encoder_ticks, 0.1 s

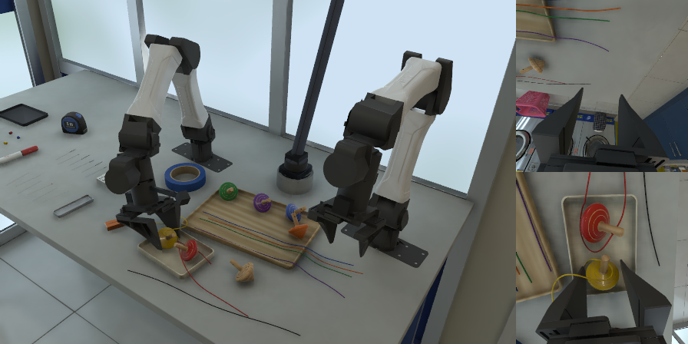R joints 23 20 110 38 77 105, 397 -74 22, 11 29 -95, 98 13 16, 59. L joints -2 -18 114 66 91 1, 280 310 146, 31 2 -95, -6 100 1, 61. Camera 933 603 750, -66 -52 -54, -63 78 2
2304,2271,3299,2476,2923,3247,59,2022,1839,3344,2803,3080,2059,61

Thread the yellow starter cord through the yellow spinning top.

2304,2271,3299,2477,2923,3247,59,2022,1839,3344,2803,3080,2059,61
